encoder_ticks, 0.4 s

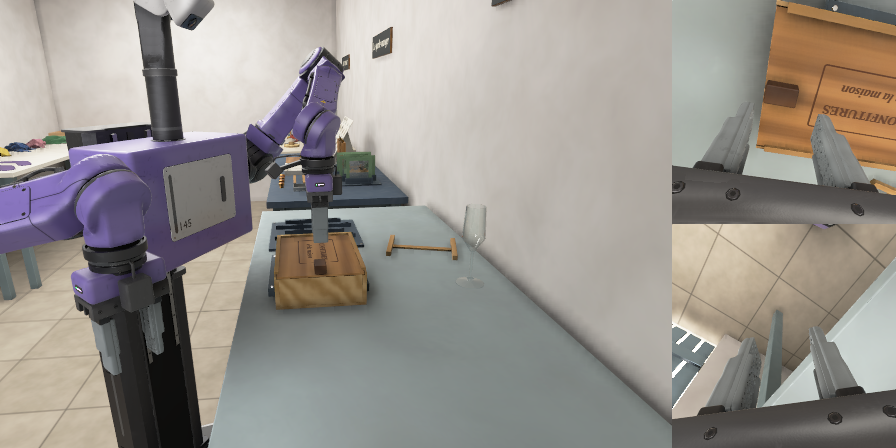R joints 102 101 92 138 -36 -127 96, 320 -360 107, 0 0 -100, 24 97 0, 46. L joints 146 25 55 119 -23 -79 122, 372 60 150, 1 0 -100, -52 85 -1, 54. Torso joints 694. Base. Camera 773 -690 434, -42 86 -30, 90 43 -1
3212,3199,3097,3617,1640,605,3143,46,3714,2335,2677,3403,1783,1148,3440,54,694,0,0,2048

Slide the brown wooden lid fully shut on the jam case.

3212,3199,3097,3617,1640,605,3143,46,3737,2342,2690,3386,1829,1103,3440,54,694,0,0,2048
